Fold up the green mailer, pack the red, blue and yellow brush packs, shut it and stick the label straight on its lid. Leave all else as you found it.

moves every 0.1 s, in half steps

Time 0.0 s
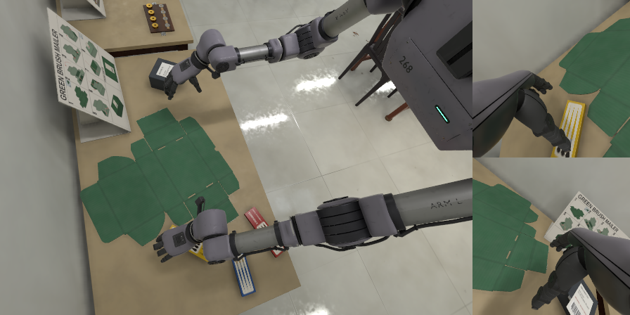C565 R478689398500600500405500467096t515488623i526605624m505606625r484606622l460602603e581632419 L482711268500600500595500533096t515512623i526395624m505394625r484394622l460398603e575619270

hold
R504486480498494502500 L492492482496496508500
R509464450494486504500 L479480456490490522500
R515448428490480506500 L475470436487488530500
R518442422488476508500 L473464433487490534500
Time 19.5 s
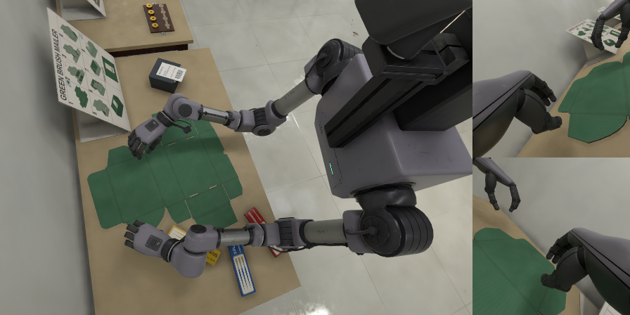C565 R446710341466586463440449438031t515524624i522569626m505569625r487569622l467571609e555691374 L455710273454586520579551465031t515476625i522431626m505431625r487430622l467430609e572693271

hold
hold
Lt500504501i501494501m500505497r500502499
Lt500515502i502482502m500517485r501514492l501507498
Lt500527500i503473500m500524467r502529472l505524487
Lt500530497i502476498m500518459r501525458l506531469
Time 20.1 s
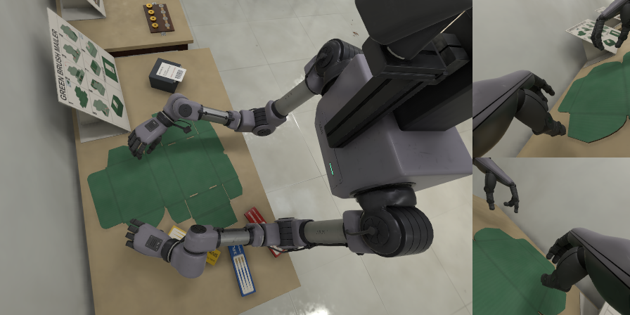C565 R446710341466586463440449438031t515524624i522569626m505569625r487569622l467571609e555691374 L455710273454586520579551465051t515497626i525408627m505453599r489455602l471448601e572693271

Li502483497r500513458l504522461
Lm500501484r500502477l501508467
Lm500500493r500501492l500500482
Lr500499496
Lt500501500
Ll500500499
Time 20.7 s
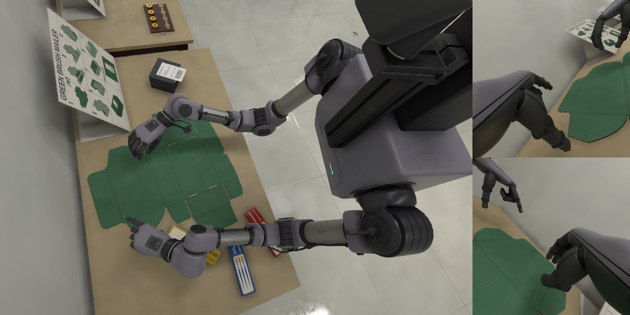C565 R446710341466586463440449438031t515524624i522569626m505569625r487569622l467571609e555691374 L455710273454586520579551465071t515512623i526396625m505456574r489460567l473462560e572693271

Lr500500499
hold
R504502500502498498500t500498500i500503500m500503500r500503500l500502500 L500502500498502498500t500498501i499506501
R520510502510490492500t500494500i501506500m500506500r499506500l499505500 L498512502494510490500t500495501i499509501
R536518503518480488500t500491500i501509500m500509500r499509500l498508500 L494524502488518484500t500492502i499511501
R544522505522476486500t500489500i501510500m500510500r499510500l498510500 L492528502486524480500t500489501i499510499
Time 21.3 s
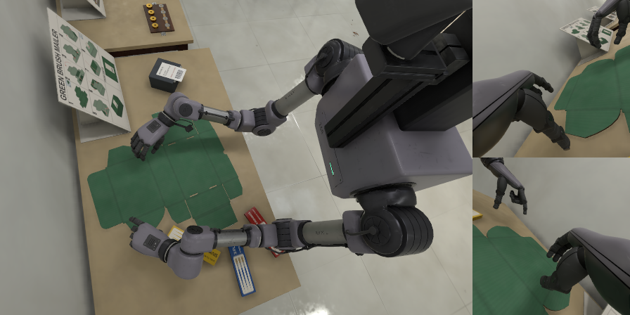C565 R450712341472590467443457430042t515519624i523575626m505575625r487576622l466576609e555691374 L454712273460590519579544457062t515508624i525405626m505456574r489460566l473462560e569692270

R542522505522476484500t500489500i501510500m500511500r499511500l498509500 L494528502486524478500t500489501i499510494
R544524503524476482500t500489500i501510500m500511500r499511500l498509500 L496528502486524478500t500493499i499510489
R544522503524474482500t500489500i501511500m500511500r499511500l498507499 L494528502486522480500t500494495i499509486
R546522501522474484500t500489500i501511500m500511500r499510500l499507498 L494528504486522480500t500493490i499509490
R544524503522476484500t500489500i501511500m500510500r499510500l498508497 L494530504486522478500t500491487i500504495
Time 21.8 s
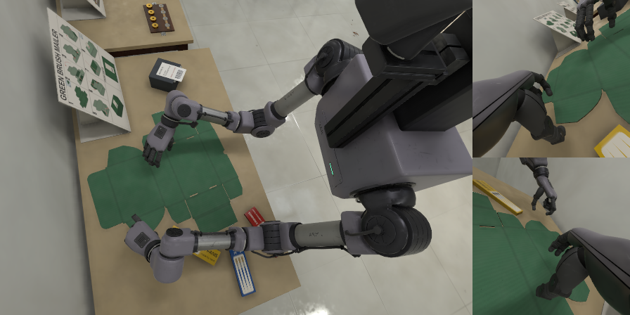C565 R463718343492598482456480412077t514501624i525593626m505593625r485593622l463588609e553690371 L454720274481597513574523437038t515492621i524423611m505456574r489460566l473462560e557687267

R544526503524476482500t501489500i501510500m500510500r499510500l498507497 L494530504484524478500t500491488i499504499
R542524501522478484500t501491499i501506499m500510500r499508500l498509496 L496526504486522480500t500493495i500501500
R524512502514486490500i500505499r499507500l498507497 L498514502492512488500t500495501i499508498m500500499r500500499l500500499
R510504502t500497499 Lt500500498i500501500m500500499r500500499l500500501
Rl499504498 Lt500499498m500500501r500500501l500500501
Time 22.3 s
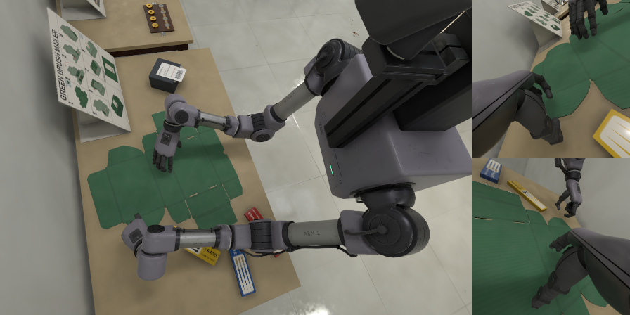C565 R471723344504600496468497405096t515488623i526603625m505606626r484607622l461599605e552689367 L454726274496600505566507425024t515482611i523430609m505456574r489460566l473462559e548682268

Lm500500501r500500501
L498500500t500498499i500502499l500500499
Li500499500
hold
hold
hold
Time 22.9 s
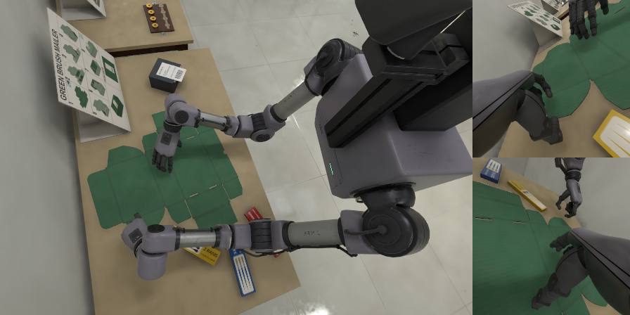C565 R471723344504600496468497405096t515488623i526604625m505606625r484607622l460602603e552689367 L453726274495600505566507426025t515481608i523426609m505456575r489460566l473462559e548682268

hold
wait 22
R500512500
R500532500
R500546500
R500550500
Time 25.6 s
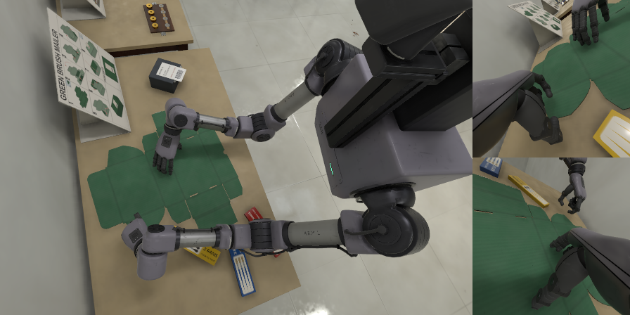C565 R471730344504600496468497405096t515488623i526604625m505606625r484607622l460602603e553690367 L453726274495600505566507426025t515481608i523426609m505456575r489460566l473462559e548682268

R500542500
R500530500
hold
R506528504t498503501
Rt497504501
Rm500500502
Rt496505501
R506530504
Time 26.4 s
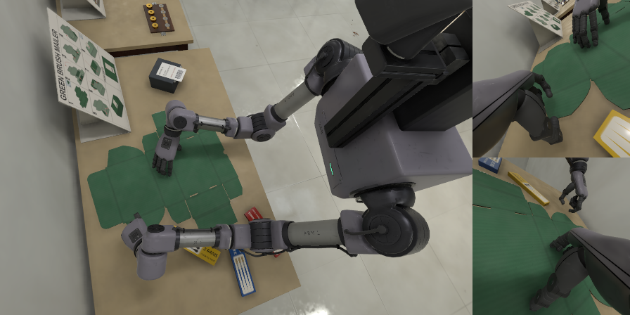C565 R470731344502600495469496405096t517485622i526604625m505607624r484607622l460602603e553690367 L453726274495600505566507426025t515481608i523426609m505456575r489460566l473462559e548682268

Rt496506501
R506526502t495506502m500499503
R506524502t495507502
R506524502t495507501
R506524502502500496500t495507501
Rt495507501 L502498498500502500500
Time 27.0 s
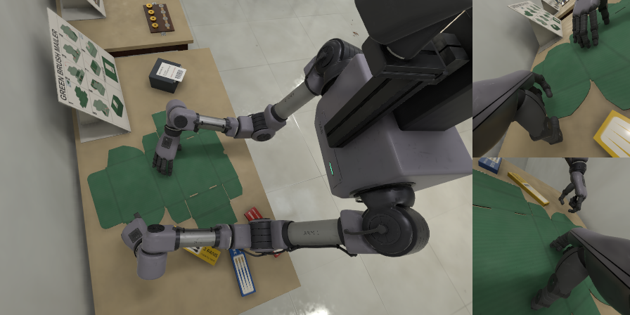C565 R470731344502600495468496405096t516487622i526604625m505608626r484607622l460602603e554690368 L453726275495600505566507425025t515481608i523426609m505456575r489460566l473462559e548682268

L502500500
Rt495506500 L500512500498502500500
R504524500m500497501 L500532500
L500544500
R504522498t495506501m500495501 L500546498
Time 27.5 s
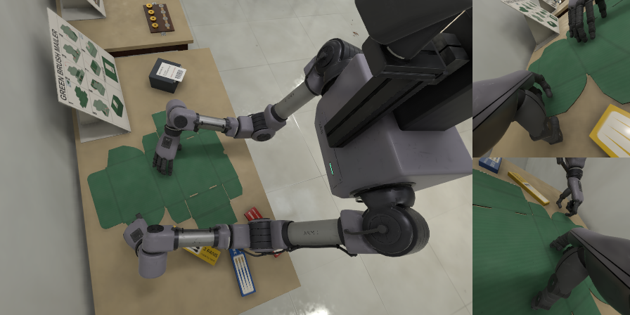C565 R471731344503600495468496405096t516487622i526604625m505609625r484607622l460602603e553690368 L453733275496600505565506425025t515481608i523426609m505456575r489460566l473462559e548681268

L498530504
R504522498t495507502 L496514508
Rt495507502m500495502 L494504514
Rm500495502 L494504516
R506524502t495507501 L494502518i500499501
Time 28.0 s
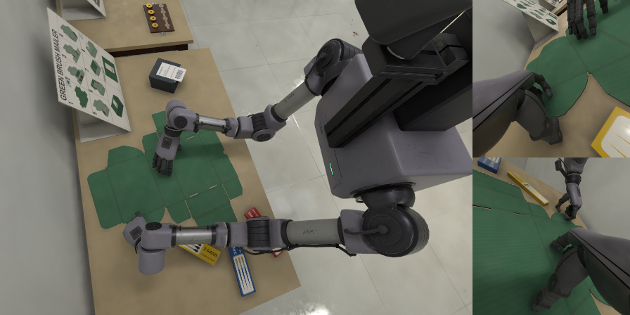C565 R470731344503600495468496405096t515486622i526604625m505607625r484607622l460602603e554690367 L451735277495600505565507425024t515481608i523427609m505456575r489460566l473462559e546680269

L496502516
L498504514
L498504512t501498500i500499501
L498500510t501497500
L500496510t501496500
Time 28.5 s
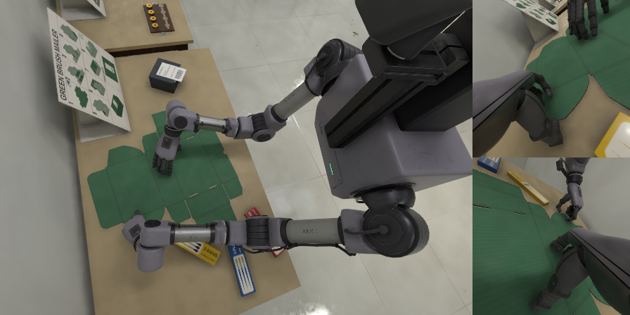C565 R470731344502600495468496405096t514486622i526604625m505607625r484607622l460602603e554690368 L451735278496600504565506424028t515484609i523426610m505456575r489460566l473462559e545679270

Rm500495503 L500492510t501495500
L500490508t502494499
Rt496506501 L500488508t503493498
Rm500494502 L500488508t503492498i500500499
L498486510t503491498
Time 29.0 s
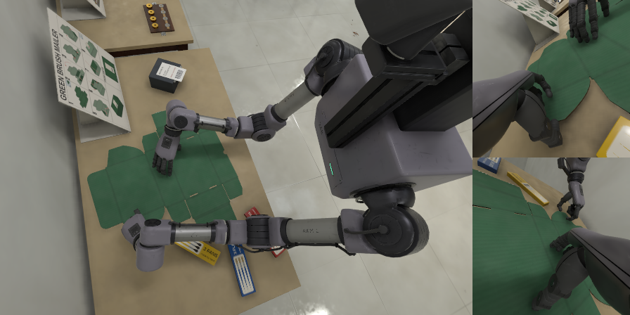C565 R470731344502600495468496405096t514487622i526604625m505607626r484607622l460602603e554690368 L451732279495600504565506424028t514485609i523426610m505456575r489460566l473462559e545680271

L498484510t504491498
Rt497506501m500494502 L498482512t504490497
L498482512t504489497
L496478516t504489497
L494474520t504489497
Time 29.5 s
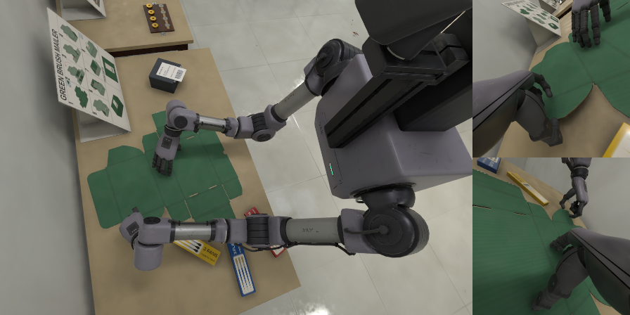C565 R470731344502600495468496405096t514486622i526604625m505607625r484607622l460602603e554690368 L450727280495600504565506424027t515483608i523426609m505456575r489460566l473462559e545679271

L494474524
L494474524t504489498
L502474510
Rt498506501m500494501 L514474488
Rt498506501 L516482478t500500501
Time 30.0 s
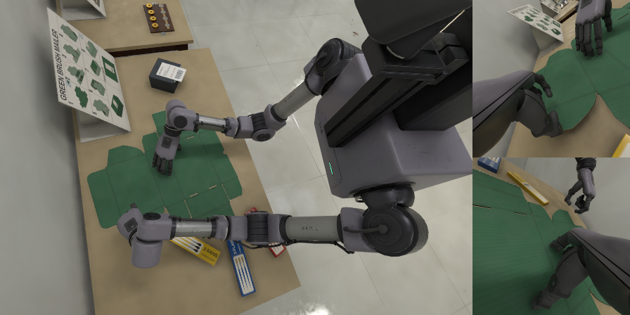C565 R470731344503600495468496405096t515487622i526604625m505608625r484607622l460602603e554690367 L451720280495600505565507424016t518472606i523426609m505456575r489460566l473462559e545679273

Lt498507502
Rm500493502 Lt497508502
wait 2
Rm500492502
hold
Rm500492503 L504500498
Rt498506502
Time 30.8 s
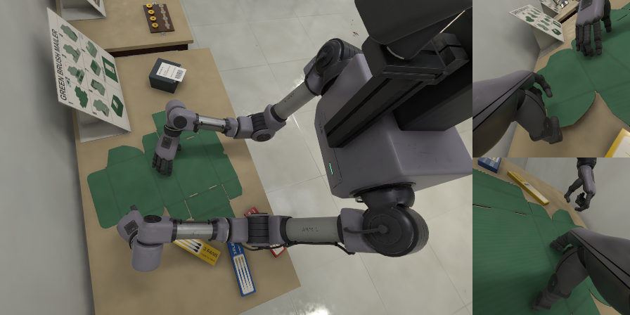C565 R470731344503600495468496405096t515487622i526604625m505607625r484607622l460602603e553690367 L451720279495600505565507425024t515481609i523426609m505456575r489460566l473462559e545679272

L504502498
Rm500492502
Rt498506501
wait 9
Rm500491503
hold
Rm500491502
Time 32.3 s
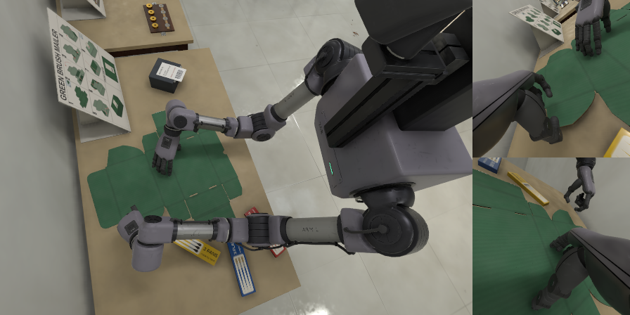C565 R470731344502600495468496405096t515487622i526604625m505607626r484607622l460602603e553690368 L451720279495600505565507425024t515481609i523426609m505456575r489460566l473462559e545680272

R504498500500500498500m500491502
R506490500
R506480502
R502466500502500498500t501498501m500505499
R498464500t502496500m500507498
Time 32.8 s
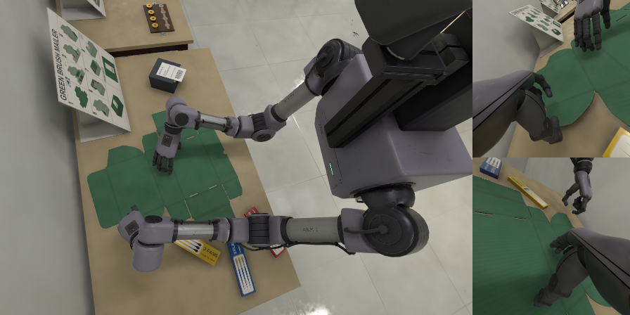C565 R471726344503600495468497405096t513490623i526604625m505602627r484607622l460602603e553690367 L451720279495600505565507425024t515481609i523426609m505456575r489460566l473462559e545680272

R500478498500500498500m500507498
hold
hold
hold
Rt504502501i500503499
Rt529518502i501512495m500507499r500502499
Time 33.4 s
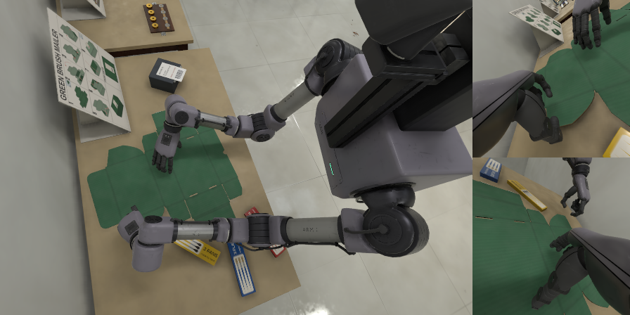C565 R471724344504600495468497405096t516488623i526605625m505606625r484607622l460602603e553689367 L451720279495600505565507425024t515481609i523426609m505456575r489460566l473462559e545680272

Rt554549492i503527484m500518496r499511496l499504498
Rt554576472i504532478m500534487r498520491l498510493
Rt520587455m500532484r497530481l496518485
Rt488568460m500521487l496516485
Ri501505495m500513489r499513489l498510489
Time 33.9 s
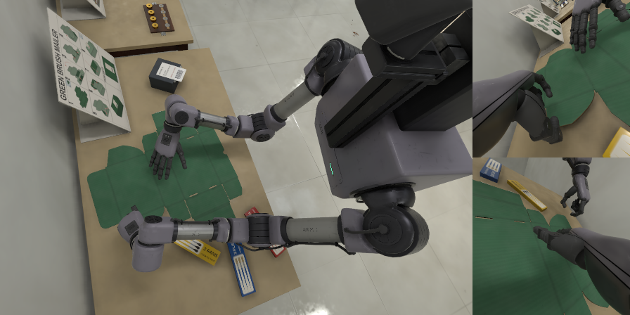C565 R471724344504600495468497405039t573589582i530638603m505646609r481638605l457618590e553689367 L451720279495600505565507425024t515481609i523426609m505456575r489460566l473462559e545680272

Rt487513493i500502498m500507493r499507493l499503496
Rt494504498i500500499l499502497
Rt495503499i500500499 Lt503499501i500498502
Ri500503496m500501499 Lt523486504i501483507m500499514r500501505l500500501
Ri501504495 Lt543465497i503463506m500475543r500496527l500501512
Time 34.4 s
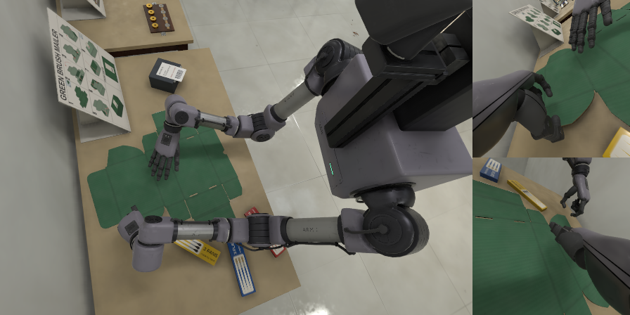C565 R471724344504600495468497405029t557603574i530640600m505653602r480645598l456620589e553689367 L451720279495600505565507425024t523478611i524421613m505457578r489460568l473463559e545680272

Lt545446482i506444491m500424545r497458552l496479539
Rt499500500i500501499 Lt523437467i505452482m500395509r492406532l487436538
Lt496448468m500420482r491404500l483420511
Li501490491r494442478l488444489
Li500496496m500491491
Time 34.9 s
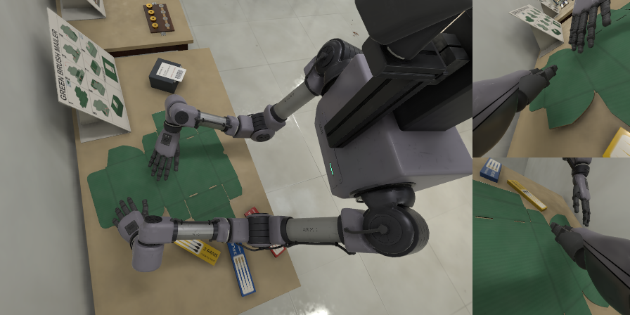C565 R471724344504600495468497405030t555604574i530643597m505654602r480645598l456620589e553689367 L451720279495600505565507425030t561400576i530359599m505350605r481361604l458387593e545680272

Lt494496499r499495494l498493494
B502497501
Ll499496497 B508488502
Lt497499500l499498497 B516474505
Lt501500500 B524462507
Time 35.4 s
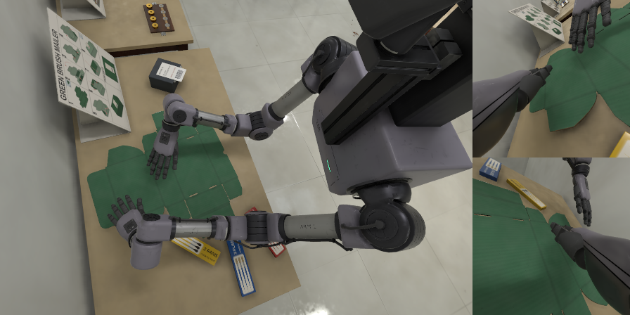C565 R468725346504600495469497405030t555604574i530643597m505654602r480645598l456620588e549689371 L449720282496600504566506425029t555396575i530357597m505347602r480356598l456378586e542680276

Lt501500500 B527456508
Ll500501501 B527456508
R500500500 Ll500498497 B523463507
Lt501500500 B515476505
B506490502
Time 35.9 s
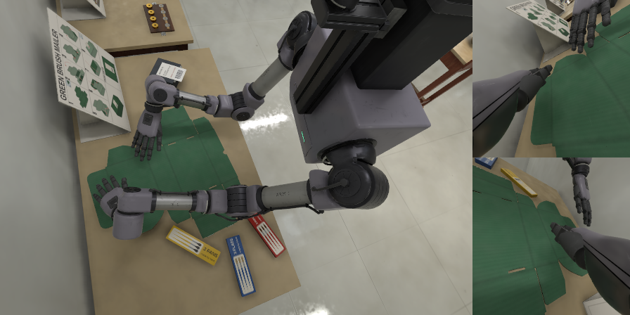C565 R452724364504600496471497404030t555604574i530643597m505654602r480645598l456620588e533689389 L434720298495600505568507427030t556396575i530357597m505347602r480356598l456381589e529680293

hold
Lt497499500
Lt496499500
Lt497499500
R498500502 Lt502501500
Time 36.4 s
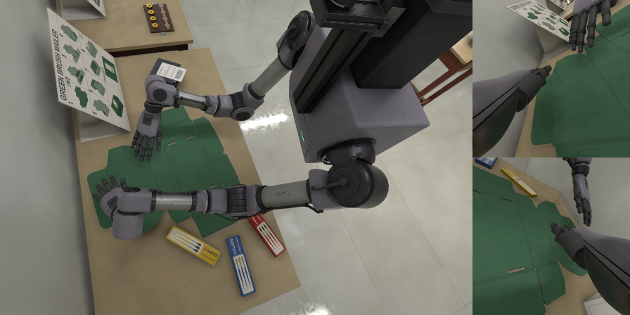C565 R452724363504600495471497404030t555604574i530643597m505654602r480645598l456620588e533689389 L435720298495600505568507427029t553395574i530357597m505347602r480356598l456380589e529680293

Lt502501500
hold
hold
R534510519494500504500 L525510464504504504500
R569520539486502508500 L555520425508510506500
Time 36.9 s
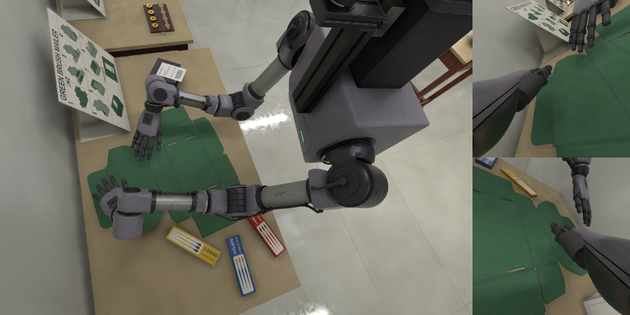C565 R454724364503600494471495404030t555604574i530643597m505654602r480645598l456620588e536691390 L435720296494600506567508426030t555396574i530357597m505347602r480356598l456380588e531681291

R595528548482502510500 L576526401510512506500
R593528546482502510500 L574520403510512506500
R583524546482502512500 L564514405512512508500
R583524548482502512500 L564516405512512508500
R589526548482502510500 L568522405510512506500
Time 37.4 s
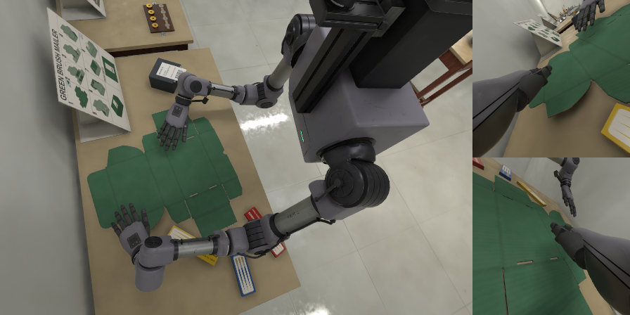C565 R476731376492597479471478407030t555604574i530643597m505654602r480645598l456620588e564696414 L453725271489598516558519421030t555396574i530357597m505347602r480356598l456380588e548687265

R591528548482502510500 L566526409510512506500
R585526548482500510500 L558532417510512506500
R579524544484500510500 L553538423510512506500
R553516531490502506500 L551550427510510506500
L545554435510510506500
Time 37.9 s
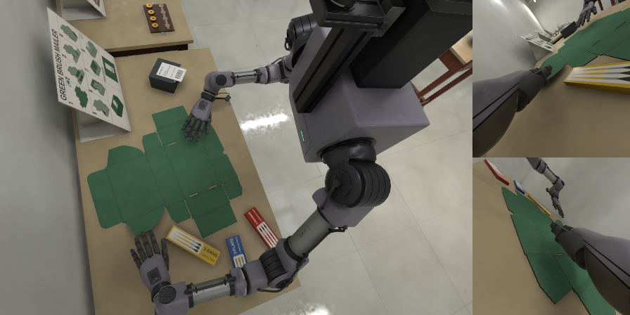C565 R496736386484593467472463411030t555604574i530643597m505654602r480645598l456621588e586685440 L469734250486596526547530417030t555396574i530357597m505347602r480356598l456380588e558681245

L525538458506506504500l500501501
L506512486502502502500l500498497
hold
hold
hold
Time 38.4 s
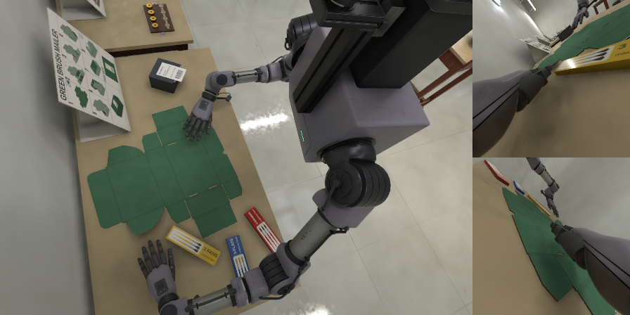C565 R496736386484593466472463412030t555604574i530643597m505654602r480645598l456621587e586685440 L472739245484594529544533417030t555396574i530357597m505347602r480356598l456380589e557680242

hold
L498500498
R500500498 L498500498
Rl500500499
R500500498l500501498 L498498500
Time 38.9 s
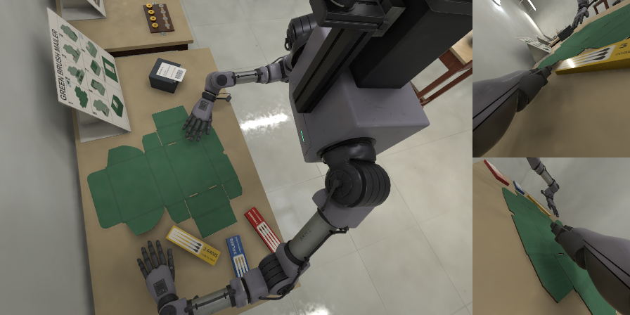C565 R496736386484593466472463412030t555604574i530643597m505654602r480645598l456620588e586685439 L472739245484594529545533417030t555396574i530357597m505347602r480356598l456380588e557679242

hold
hold
R500514500
R502538500
R502556500
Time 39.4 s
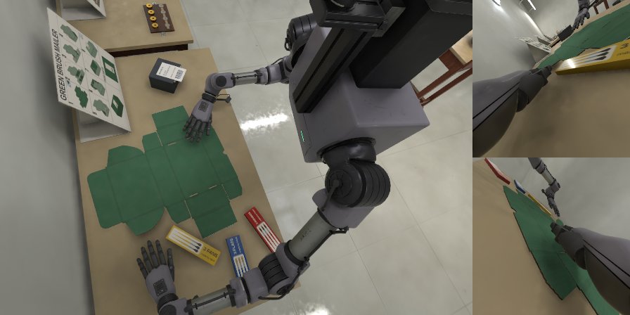C565 R496740386484593466472463412030t555604574i530643597m505654602r480645598l456620589e586686438 L472739245484594529545533417030t555396574i530357597m505347602r480356598l456380588e557680242

R504562500498498502500
R502552500
R502532500500500500500
R502524502t501500500r500501499
R502522504i500497504m500498503l500502497
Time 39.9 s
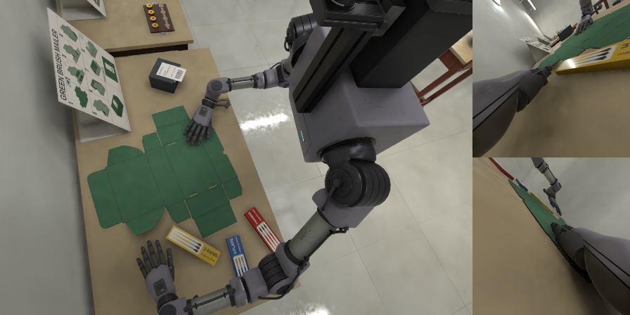C565 R496748385483591462473459413031t555604573i531645594m505655599r480646596l456621587e584688435 L472739245484594529545533417030t555396574i530357597m505347602r480356598l456380588e557679242

Rt499500501m500497503r500500499l500502497
R502520504t501499501i499496505m500498503r500499501
Rm500498502r500499501l500502497 Ll500501501
R502522504m500497504l500502496 L498510506l500498497
Rt501499502i499495505m500496504r500498502l500502496 L494530518
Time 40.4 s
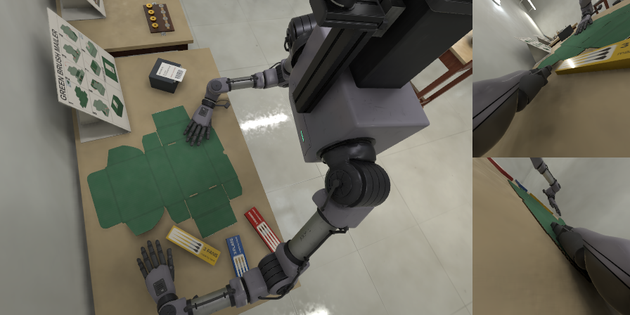C565 R496748385483591461473458414031t555604573i531645594m505655600r480646597l456621587e584688435 L472739245484594529545533417030t555396574i530357597m505347602r480356598l456381590e556680243

R502520504i499495506m500496504r500499500l500501496 L489536532
R502518506i499494506m500496504r500498501l500500498 L483524540
Rt501498502i499495506m500497502r500500499l500500499 L479510544
Ri499495506m500496504r500500498l500500501 L477502546
R504520506t501499501i499495506m500497502r500500497l500499502 L477500550
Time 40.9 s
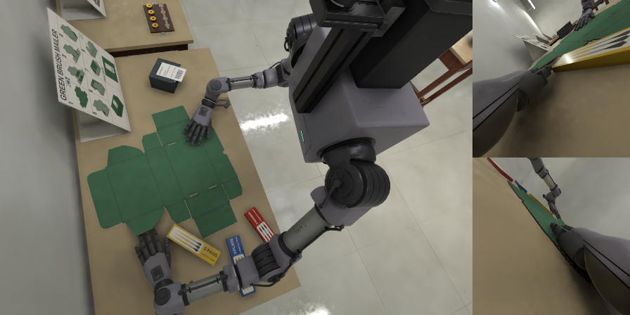C565 R496748385483590461473457414030t556603575i530644596m505654602r480644598l456622584e584688435 L467745255485594529545533417030t555396574i530357597m505347602r480356598l456380588e552683251

R504520506t500500501m500496503r500501496l500500501 L475500550
R504518506i499494506m500498500r500502495 L475496550
Rm500497501r500500499 L475488552
Rt502499501m500496502r500499503 L475484554m500499499
L473482557
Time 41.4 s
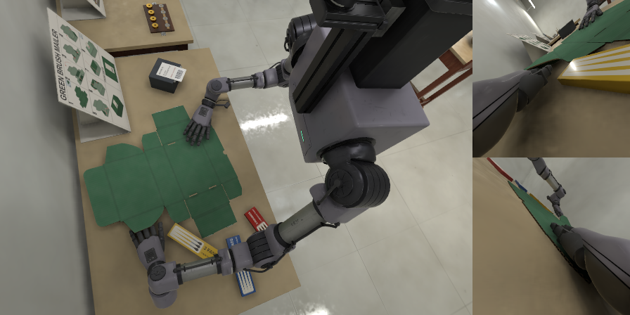C565 R496748385484591461473458413030t555604575i530644596m505653599r480645595l456622585e584688435 L460743269485595529545533417029t555396574i530357597m505348603r480356598l456380588e549685260

Ri499493507m500498502r500498503l500500499 L469488561i500500499m500498498
Rt501499500i499493508m500497504r500499502 L465498567
Rt501499500l500500499 L465504571
Rl500500501 L467502569i500499499m500501501
R504518504t501500500i499492509m500496505l500500501 L491486556
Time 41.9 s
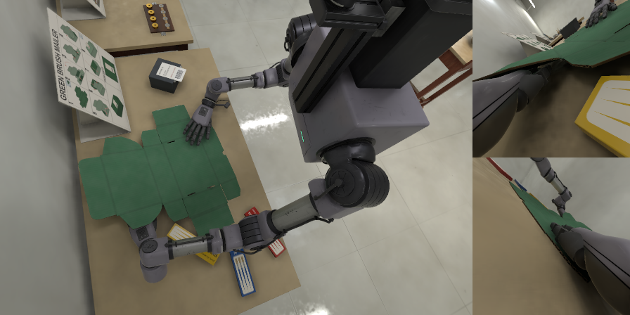C565 R496748385483591461472458414031t555604574i530645595m505654598r480647595l456623584e584688435 L452742286485594529545533417030t555396574i530358597m505346601r480356598l456380588e542686272

Rt503499500m500496506 L523462542
Ri499491510 L553454531i500499499
Rt501499500m500495507 L565458529l500501501
Rt501500501 L567472533496502504500t500499500l500498497
Rt501500501i499491509r500496504l500499500 L571486535492504508500
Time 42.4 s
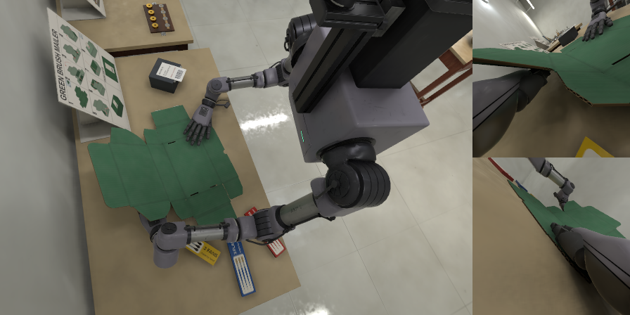C565 R496748385482590461474457413031t555604574i530645595m505656599r480647595l456623585e584687436 L462733295483595528544532416028t552395575i530356596m505347602r480356598l456381590e557693278

Rm500494507 L571498535486504512500i500500501
Rt502499500i499491510m500494508r501495505l500501498 L569498533482506518500t507502500
Rt503499500i499491510m500494507l500502498 L565502531480506520500
Ri499490510m500494507r500497504 L559510527480506520500
Ri499492508r500496504l500502498 L548518521484506514500
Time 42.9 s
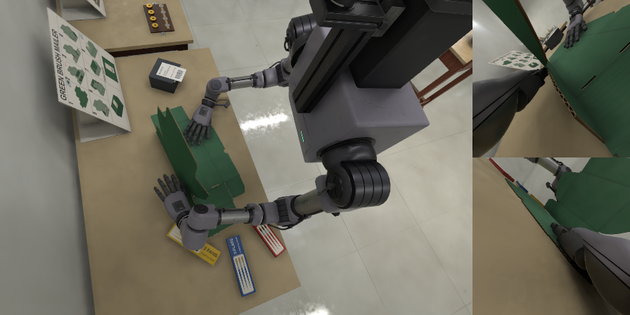C565 R496748385483590461474457413030t555604574i530644596m505654602r480644598l456622586e583688435 L478732302470594516537527411027t549394574i530357597m505347602r480356598l456380588e576697291

Ri499492508m500495505r500497503l500502498 L532520513t508503500
Ri499490510m500496505 L512512502t510503500
Rm500495505 L494498494t511504499
Rt503498500m500494506 L478492484504500496500t512504499
Rm500493507 L462494479512498488500
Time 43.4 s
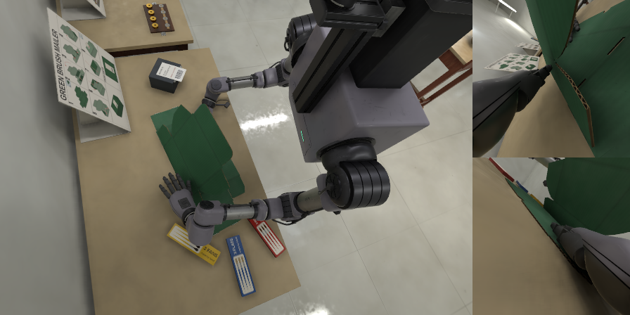C565 R496748385483590461474458413030t555604574i530644596m505654602r480644598l456623585e584688435 L479732303469594514536526410030t557396574i530357597m505347602r480356598l456380588e578697292

Rt504498500i499489510m500494506 L449498473516498482500t505502500
Rt505498500 L445498471518496480500t504502500
Rt506498500 L449498465514496486500t504502500
Ri499489511 L455498453510498492500t502501500
L469496443
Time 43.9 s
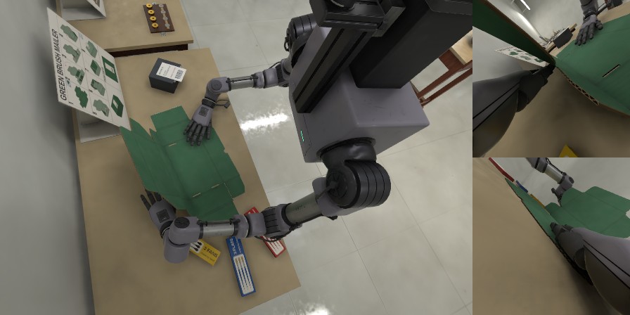C565 R496748385482590461474458413030t556604574i530643596m505653602r480644598l456623585e584688435 L466732295482595526542531415032t563399574i530357597m505347602r480356598l456380588e561694278

Rt502499501 L489492436t495498501
Rr500498503 L507490434t493497501
L519486434
Rm500495506r500499502 L525484432
Rt502499500 L525484432t499500500l500501501
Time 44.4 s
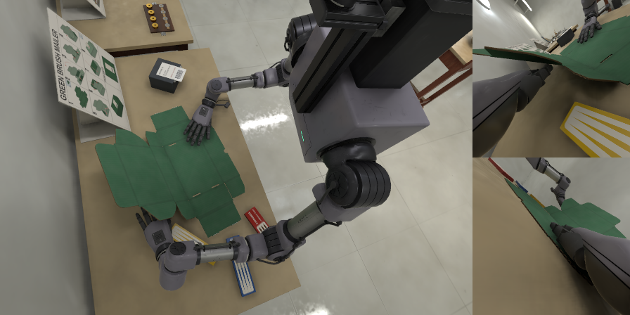C565 R496748385483590461474457413030t556604575i530643597m505653602r480644599l456623585e584688435 L468729278482595526542532415030t557397575i530357597m505347602r480356598l456380588e562690261

R502520504r500497503 L519486448t499499500l500498497
Rr501495505 L509492474t500500499
Rt502499500r501496504 Lt499500500
Rm500495505r500499500
R502518504i499489511
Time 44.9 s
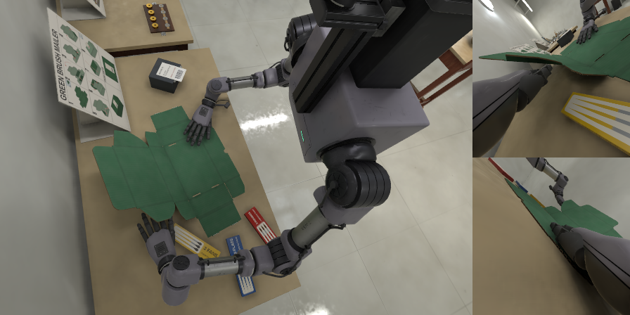C565 R496748385482590461474457413030t556604574i530643597m505653602r480644599l456623585e584688435 L470727271481595526542532415030t556396574i530357597m505347602r480356598l456380588e565688254

Rt501500500
hold
Rt501499500r500500501 L502502500
Ri498488512
hold
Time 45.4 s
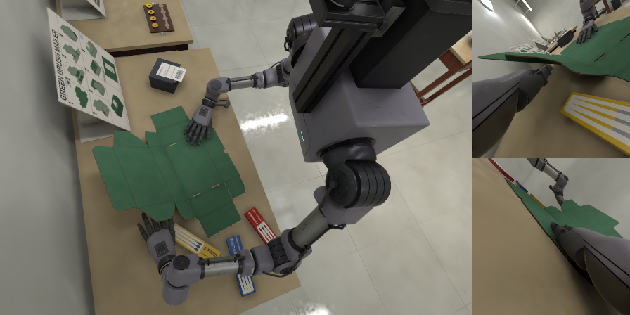C565 R496748385483590461474458413030t555604574i530644596m505654601r480645598l456623585e584688435 L470727271481595526542532415030t555397575i530357597m505347602r480356598l456380588e565688254

Rt501500501m500494506
Rt500500501r500499500
Rr500500499 L498504502
R502518504i498488512r500499500 L484518514502496498500
Rt501499500m500494507r500500501 L469534529502494496500
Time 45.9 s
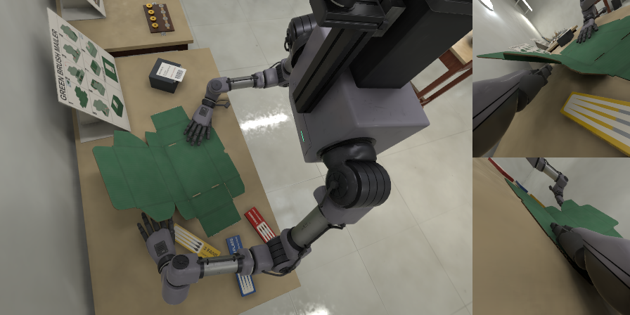C565 R496748385483590461474457413030t555604575i530643597m505653602r480644597l456623585e584688435 L469728272482595527543532416030t555397575i530357597m505347602r480356598l456380588e564689256

Rr500500501 L459544537504492494500
L459542539504494496500
Rt502499500 L473526541502496498500
Rt503499500r500501499 L483510548
Ri498487512m500494506 L493498552498498500500
